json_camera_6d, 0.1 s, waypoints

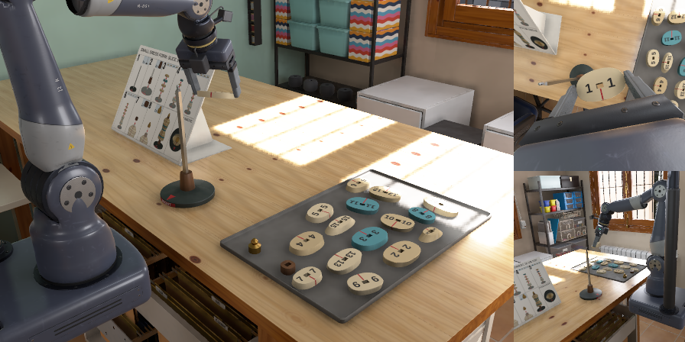R -90 -181 1198, 17 67 72, 93 12 -34, 89. Base. Camera 647, -3 -90 -43
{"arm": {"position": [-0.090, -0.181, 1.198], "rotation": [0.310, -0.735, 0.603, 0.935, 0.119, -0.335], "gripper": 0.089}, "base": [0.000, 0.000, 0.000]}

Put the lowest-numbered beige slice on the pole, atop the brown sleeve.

{"arm": {"position": [-0.133, -0.215, 1.209], "rotation": [0.445, -0.778, 0.443, 0.845, 0.202, -0.495], "gripper": 0.083}, "base": [0.000, 0.000, 0.000]}
